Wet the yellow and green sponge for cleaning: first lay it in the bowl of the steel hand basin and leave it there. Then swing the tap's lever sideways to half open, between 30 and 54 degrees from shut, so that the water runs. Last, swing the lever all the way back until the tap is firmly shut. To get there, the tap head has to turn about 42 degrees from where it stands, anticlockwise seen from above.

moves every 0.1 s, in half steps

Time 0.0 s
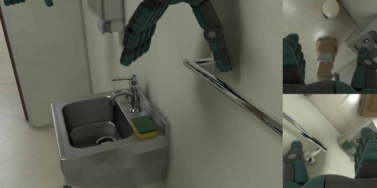C528 R516553389500600500409500542157t500404681i543593684m514593684r486593684l457593684e433490375 L381552564499600500591501458156t500597680i543407683m514407683r486407683l457407683e313507519

R484496497 L491498494
R478488500498502500500 L487498495
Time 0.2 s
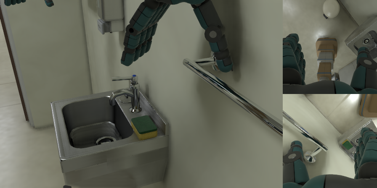C528 R517552389500600500409500542157t500404681i543593684m514593684r486593684l457593684e433491375 L382553564499600500591501458156t500597680i543407683m514407683r486407683l457407683e314506519

R471478505494506501500
R464470510489510504500
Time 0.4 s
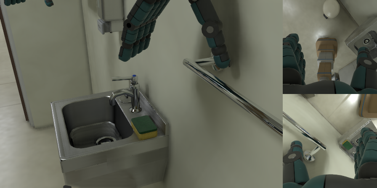C528 R515550390499600496411501545157t500404681i543593684m514593684r486593684l457593684e433489375 L381552564499600500591501458156t500597680i543407683m514407683r486407683l457407683e313507519

R456466518486512508500
R446470531484518509500t500506500i500494500m500494500r500494500l500494500
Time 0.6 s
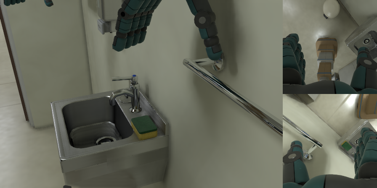C528 R512546393495599491413501550157t500404681i543593684m514593684r486593684l457593684e433489376 L381553564499600500591501458156t500597680i543407683m514407683r486407683l457407683e313507519

R432474546484522509500t500511500i500489500m500489500r500489500l500489500
R424486561486522510500t500511500i500489500m500489500r500489500l500489500
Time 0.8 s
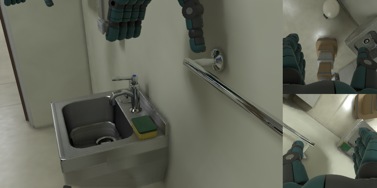C528 R506544399491599485418502557148t500411681i543585684m514585684r486585684l457585684e433488377 L381553564499600500591501458156t500597680i543407683m514407683r486407683l457407683e313506519

R421500567490522508500t500510499i500489500m500489500r500489500l500489500
R430524568499522504500t500509499i500489500m500489500r500489500l500489500
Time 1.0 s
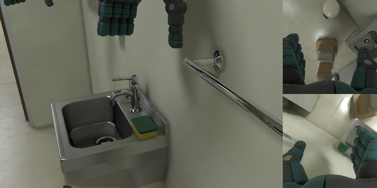C528 R498546408488598483423502564136t500417681i543579684m514579684r486579684l457579684e433488377 L381553564499600500591501458156t500597680i543407683m514407683r486407683l457407683e314507519

R450546562509520498500t500510499i500489499m500489499r500489499l500489499
R468566551513518494500t500510499i500490499m500490499r500490499l500490499
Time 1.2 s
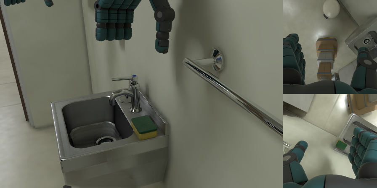C528 R495552416489598486428502570124t500422681i543571684m514571684r486571684l457571684e433487376 L381553564499600500591501458156t500597680i543407683m514407683r486407683l457407683e314507519

R482580541516518491500t500510500i500496500m500496500r500496500l500496500
R489590535516516489500t500504500i500495500m500495500r500495500l500495500
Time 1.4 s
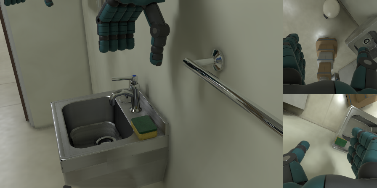C528 R494562421492599491433501574116t500427681i543568683m514568683r486568683l457568683e433489375 L381553564499600500591501458156t500597680i543407683m514407683r486407683l457407683e314507519

R492590531517516487500t500504500i500497500m500497500r500497500l500497500
R491590535515516484500t500502500i500499500m500499500r500499500l500499500
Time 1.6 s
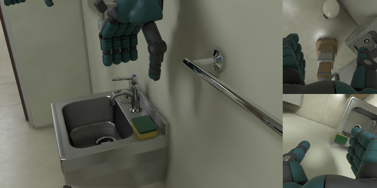C528 R494573425496600497438500578112t500428681i543566683m514566683r486566683l457566683e433492374 L381553564499600500591501458156t500597680i543407683m514407683r486407683l457407683e314507519

R487588536513516484500t500510500i500496500m500496500r500496500l500496500
R486588540513516484500t500501500i500499500m500499500r500499500l500499500
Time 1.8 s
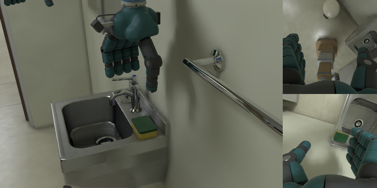C528 R493583430502600501443500582108t500432681i543565683m514565683r486565683l457565683e433498372 L381553564499600500591501458156t500597680i543407683m514407683r486407683l457407683e314507519

R488588543511516484500t500507500i500496500m500496500r500496500l500496500
R489588547511516486500t500499500i500501500m500501500r500501500l500501500
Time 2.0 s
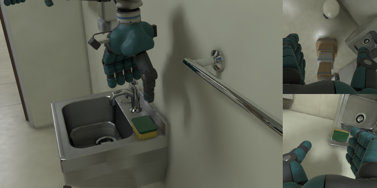C528 R493593436507600504448500586105t500433681i543564683m514564683r486564683l457564683e433508371 L381552564499600500591501458156t500597680i543407683m514407683r486407683l457407683e314507519

R489590547510516488500
R490588545508514487500
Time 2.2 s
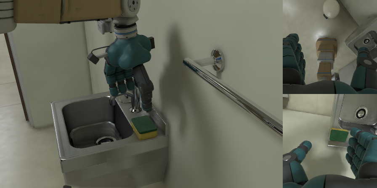C528 R492603441512599507454499589107t500433681i543565683m514565683r486565683l457565683e432520372 L381553564499600500591501458156t500597680i543407683m514407683r486407683l457407683e314507519

R490584545508514487500
R491574539508514489500
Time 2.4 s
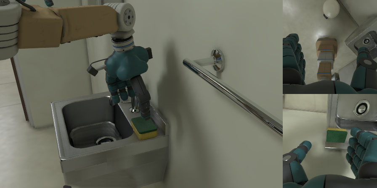C528 R492612446516598509459498591107t500432681i543565683m514565683r486565683l457565683e430532374 L381553564499600500591501458156t500597680i543407683m514407683r486407683l457407683e314507519

R490566533506512491500
R489550526506508491500
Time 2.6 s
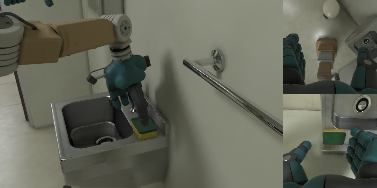C528 R491619450519598510463498593108t500432681i543565683m514565683r486565683l457565683e428540377 L381553564499600500591501458156t500597680i543407683m514407683r486407683l457407683e314507519

R490538519505506493500
R494522511505504495500
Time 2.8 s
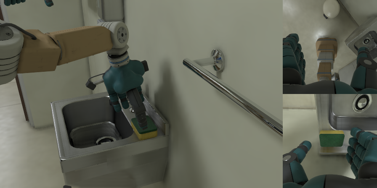C528 R491622452522597511465497594108t500432681i543565683m514565683r486565683l457565683e426545378 L381553564499600500591501458156t500597680i543407683m514407683r486407683l457407683e314507519

hold
hold
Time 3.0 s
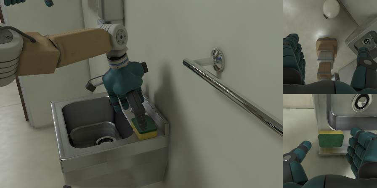C528 R491623453522597512465497594108t500432681i543565683m514565683r486565683l457565683e425547378 L381553564499600500591501458156t500597680i543407683m514407683r486407683l457407683e314507519

R496496497500500500500
hold
R498498500
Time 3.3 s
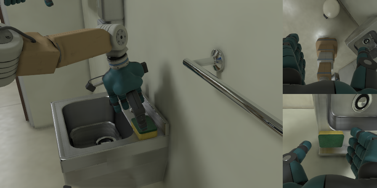C528 R491623453522597512465497594108t500432681i543565683m514565683r486565683l457565683e425547378 L381553564499600500591501458156t500597680i543407683m514407683r486407683l457407683e314507519

R502506502
R507516507
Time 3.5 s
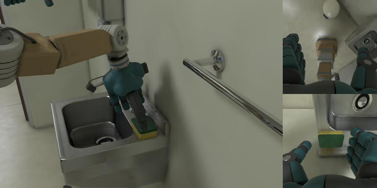C528 R491624453522597512465497594108t500432681i543565683m514565683r486565683l457565683e425548379 L381553564499600500591501458156t500597680i543407683m514407683r486407683l457407683e314506519

R512528512500500500500
R514538515
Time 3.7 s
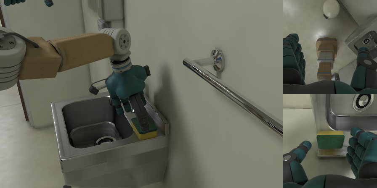C528 R493628454522597512465497594108t500432681i543565683m514565683r486565683l457565683e424551383 L381552564499600500591501458156t500597680i543407683m514407683r486407683l457407683e314506519

R506538509
R498534502t500502500i500497500m500497500r500497500l500497500
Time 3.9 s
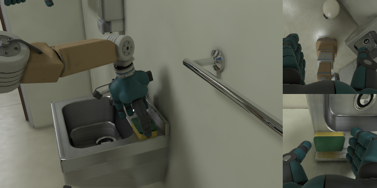C528 R495633456521597512465496594108t500432681i543565683m514565683r486565683l457565683e423554387 L381553565499600500591501458156t500597680i543407683m514407683r486407683l457407683e314507519

R494526497t500508500i500491500m500491500r500491500l500491500
R494516497500500500500t500511500i500488500m500488500r500488500l500488500
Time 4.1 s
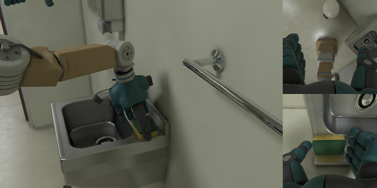C528 R494636456522597512465497594103t500434681i543562683m514562683r486562683l457562683e422557388 L381553564499600500591501458156t500597680i543407683m514407683r486407683l457407683e314507519

R496504497t500511500i500488500m500488500r500488500l500488500
Rt500511500i500489500m500489500r500489500l500489500
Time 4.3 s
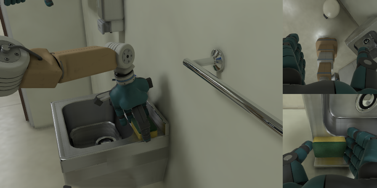C528 R494637456521597511465497594089t500440681i543555684m514555684r486555684l457555684e422557389 L381553564499600500591501458156t500597680i543407683m514407683r486407683l457407683e314507519

R498496498t500510500i500495500m500495500r500495500l500495500
Rt500504500i500495500m500495500r500495500l500495500
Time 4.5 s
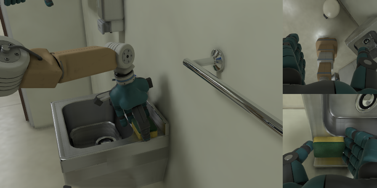C528 R495638456521597511465497594082t500443681i543551684m514551684r486551684l457551684e422557389 L381553564499600500591501458156t500597680i543407683m514407683r486407683l457407683e314507519

Rt500502500i500499500m500499500r500499500l500499500
Rt500503500i500498500m500498500r500498500l500498500
hold
R496494497
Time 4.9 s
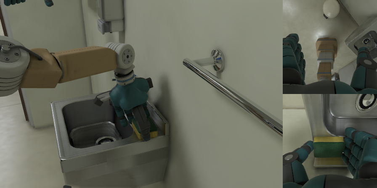C528 R495638456521597511465497594081t500444681i543550684m514550684r486550684l457550684e422557389 L381553564499600500591501458156t500597680i543407683m514407683r486407683l457407683e314507519

R494484497
R489476496
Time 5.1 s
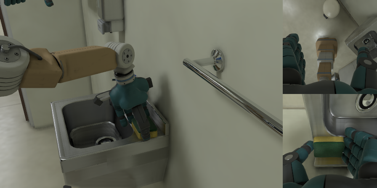C528 R494637456521597511465497594081t500444681i543550684m514550684r486550684l457550684e422557388 L381553564499600500591501458156t500597680i543407683m514407683r486407683l457407683e314507519

R481470492
R475470491
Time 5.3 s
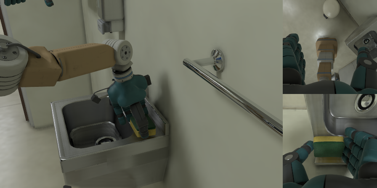C528 R493634455522597511465497594081t500444681i543550684m514550684r486550684l457550684e422555385 L381553564499600500591501458156t500597680i543407683m514407683r486407683l457407683e314507519

R483480495i500498500m500498500r500498500l500498500
hold
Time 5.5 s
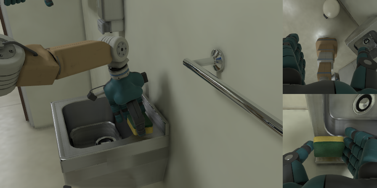C528 R491632455522597512465497594081t500444681i543550684m514550684r486550684l457550684e423554383 L381552564499600500591501458156t500597680i543407683m514407683r486407683l457407683e314507519

hold
hold
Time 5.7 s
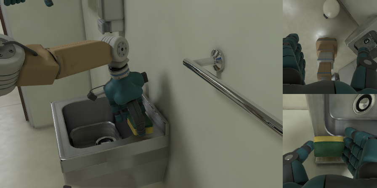C528 R491632455521597511465497594080t500444681i543550684m514550684r486550684l457550684e423554383 L381553564499600500591501458156t500597680i543407683m514407683r486407683l457407683e314506519

hold
hold
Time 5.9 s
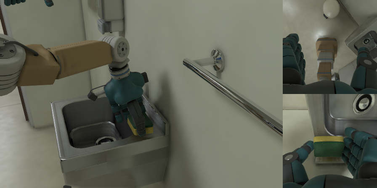C528 R491632455521597511465497594080t500444681i543549684m514549684r486549684l457549684e423554383 L381553564499600500591501458156t500597680i543407683m514407683r486407683l457407683e314506519

R495492495
R495490495
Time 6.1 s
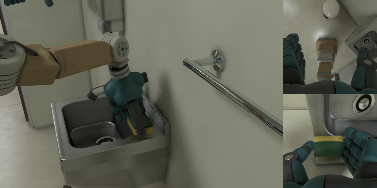C528 R491632454521597511465497594080t500444681i543549684m514549684r486549684l457549684e423554383 L381552564499600500591501458156t500597680i543407683m514407683r486407683l457407683e314507519

hold
R496494497
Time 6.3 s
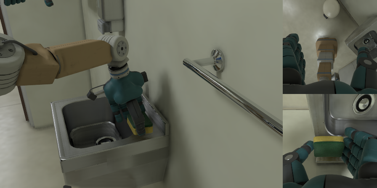C528 R491631454521597511465497594080t500444681i543549684m514549684r486549684l457549684e423553382 L381553564499600500591501458156t500597680i543407683m514407683r486407683l457407683e314507519

R496494499
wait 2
R482496499500494500500
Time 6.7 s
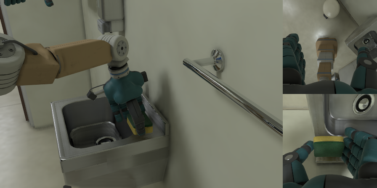C528 R490631454521597511465497594080t500444681i543549684m514549684r486549684l457549684e423553382 L381553564499600500591501458156t500597680i543407683m514407683r486407683l457407683e314506519

R462498499500486498500
R439498499500476498500
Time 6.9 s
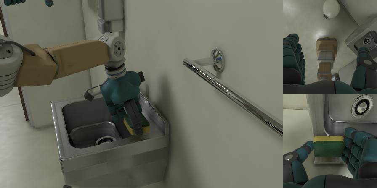C528 R487632454521597512460497592080t500444681i543549684m514549684r486549684l457549684e422553380 L381553564499600500591501458156t500597680i543407683m514407683r486407683l457407683e314507519

R422500502500468500500
R416508517502466500500
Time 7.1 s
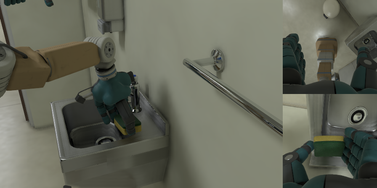C528 R478632455520597515449497586080t500444681i543549684m514549684r486549684l457549684e420553375 L381552564499600500591501458156t500597680i543407683m514407683r486407683l457407683e314507519

R416516535504466499500
R421524551505468497500
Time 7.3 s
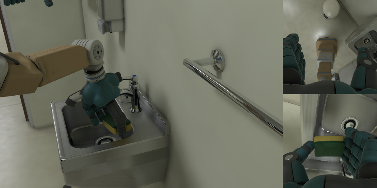C528 R469634459519596519438497579080t500444681i543549684m514549684r486549684l457549684e416557373 L381552564499600500591501458156t500597680i543407683m514407683r486407683l457407683e314506519

R426530561503470496500
R446544563502478498500
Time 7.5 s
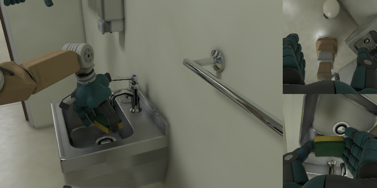C528 R461638465518596522429497571080t500444681i543549684m514549684r486549684l457549684e411565376 L381553564499600500591501458156t500597680i543407683m514407683r486407683l457407683e314506519

R469560559502484498500
R489572549502490500500
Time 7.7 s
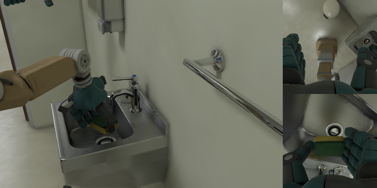C528 R458645472517596523425497566080t500444681i543549684m514549684r486549684l457549684e406572383 L381553564499600500591501458156t500597680i543407683m514407683r486407683l457407683e314506519

R503578541502496500500
R511572530
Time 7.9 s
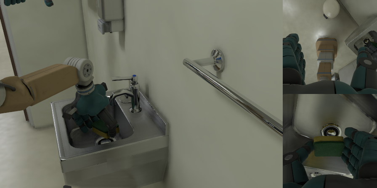C528 R458654478516596524424497564080t500444681i543549684m514549684r486549684l457549684e403577391 L381553564499600500591501458156t500597680i543407683m514407683r486407683l457407683e314506519

R511564518
R508548510500500498500t500501500i500501500m500501500r500501500l500501500
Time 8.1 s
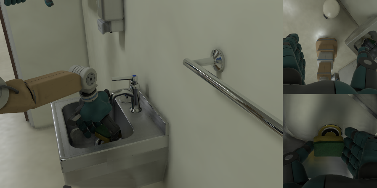C528 R460662480516596524424497564080t500444681i543549684m514549684r486549684l457549684e401579397 L381553564499600500591501458156t500597680i543407683m514407683r486407683l457407683e314506519

R506536503t500496500i500507500m500507500r500507500l500507500
R504518501t500491500i500513500m500513500r500513500l500513500
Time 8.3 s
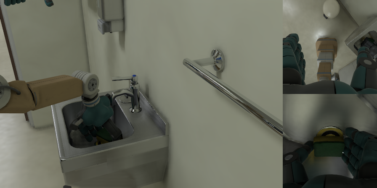C528 R461666481516596524423497564083t500443681i543552684m514552684r486552684l457552684e401580400 L381553564499600500591501458156t500597680i543407683m514407683r486407683l457407683e314507519

Rt500490500i500512500m500512500r500512500l500512500
Rt500491500i500510500m500509500r500510500 L491498492
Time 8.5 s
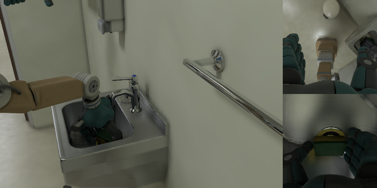C528 R461667481516596524423497564096t500438681i543560684m514560684r486560684l457560684e401580401 L381552564499600500591501458156t500597680i543407683m514407683r486407683l457407683e314506519

Rt500495500m500504500r500504500
R496498497t500498500i500504500
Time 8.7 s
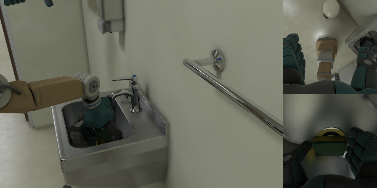C528 R461667481516596524423497564104t500434681i543563684m514563684r486563684l457563684e401580401 L381553564499600500591501458156t500597680i543407683m514407683r486407683l457407683e314506518

R495486495
R492470490
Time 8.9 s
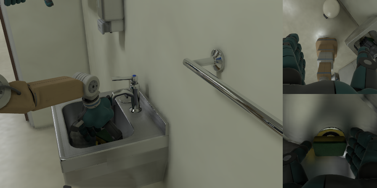C528 R460666481516596524423497564105t500433681i543564684m514564684r486564684l457564684e401580400 L381553564499600500591501458156t500597680i543407683m514407683r486407683l457407683e314506518

R490446486i500501500
R485432481i500499500m500499500r500499500l500499500
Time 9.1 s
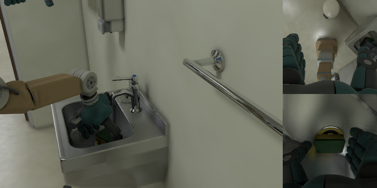C528 R459661480517596524423497564105t500433681i543564684m514564684r486564684l457564684e401579396 L381553564499600500591501458156t500597680i543407683m514407683r486407683l457407683e314506519

R483414481502502500500t500506500i500494500m500494500r500494500l500494500
R481400480500504500500t500510500i500489500m500489500r500489500l500489500
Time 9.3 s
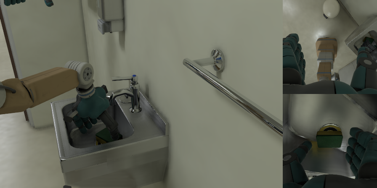C528 R458652478517595525424497565103t500434681i543562684m514562684r486562684l457562684e403577390 L381553564499600500591501458156t500597680i543407683m514407683r486407683l457407683e314506519

R482394487498512502500t500510500i500489500m500489500r500489500l500489500
R484390497497524504500t500510500i500489500m500489500r500489500l500489500
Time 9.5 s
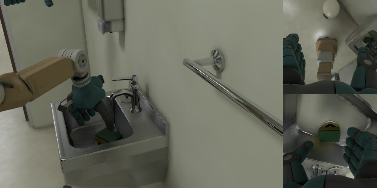C528 R456641476518595524427497568089t500440681i543555684m514555684r486555684l457555684e406573385 L381553564499600500591501458156t500597680i543407683m514407683r486407683l457407683e314506519

R487390502497530504500t500511500i500488500m500488500r500488500l500488500
R489390504497532506500t500511500i500488500m500488500r500488500l500488500
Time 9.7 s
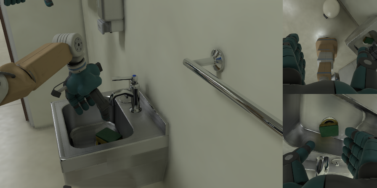C528 R454629476520596522435497576078t500445681i543549684m514549684r486549684l457549684e410569384 L381553564499600500591501458156t500597680i543407683m514407683r486407683l457407683e314506519

R502394511496532509500t500511500i500488500m500488500r500488500l500488500
R521398520494532511500t500512500i500487500m500487500r500487500l500487500
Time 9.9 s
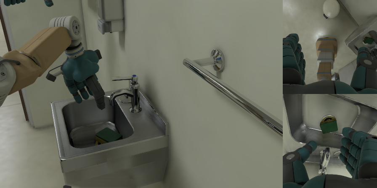C528 R454618477519596518445495583065t500451681i543541684m514541684r486541684l457541684e416563385 L381553564499600500591501458156t500597680i543407683m514407683r486407683l457407683e314506519

R538408527493530515500t500512500i500487500m500487500r500487500l500487500
R551420532493528517500t500513499i500494499m500494499r500494499l500494499
